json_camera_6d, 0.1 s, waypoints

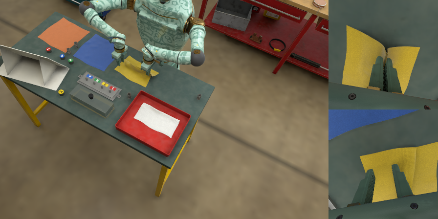R -293 -318 1766, -8 51 86, 54 -70 47, 31. L -106 -241 1732, -8 50 86, -52 72 -46, 3. Base. Camera 2271, 9 -51 -85
{"right": {"position": [-0.293, -0.318, 1.766], "rotation": [-0.841, -0.498, 0.213, 0.535, -0.703, 0.469], "gripper": 0.031}, "left": {"position": [-0.106, -0.241, 1.732], "rotation": [0.849, 0.486, -0.205, -0.522, 0.717, -0.463], "gripper": 0.003}, "base": [0.000, 0.000, 0.000]}

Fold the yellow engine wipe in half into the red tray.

{"right": {"position": [-0.299, -0.307, 1.769], "rotation": [-0.846, -0.492, 0.207, 0.527, -0.708, 0.471], "gripper": 0.019}, "left": {"position": [-0.107, -0.239, 1.734], "rotation": [0.856, 0.476, -0.204, -0.512, 0.722, -0.465], "gripper": 0.002}, "base": [0.000, 0.000, 0.000]}
